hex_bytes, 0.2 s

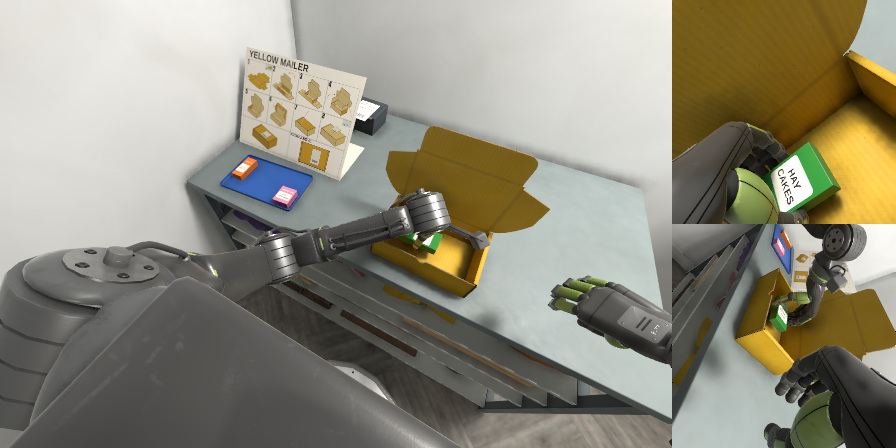R 423 475 143, 24 89 39, -72 -11 69, 30, tips 14 24 124, 21 69 125, 4 69 125, -13 70 122, -27 72 109. L 218 556 366, -4 100 2, -52 -1 -85, 50, tips 15 -14 124, 21 -78 125, 4 -79 125, -12 -78 122, -27 -91 109. Base. Head 29 54. Camera 608, 0 81 58, 100 0 0

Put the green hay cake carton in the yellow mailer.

800800800800800800AFF80080080080080080080080080080080080080080080080E7F690B800800800A37800800800800800800800800800800800800800800800800800800800800
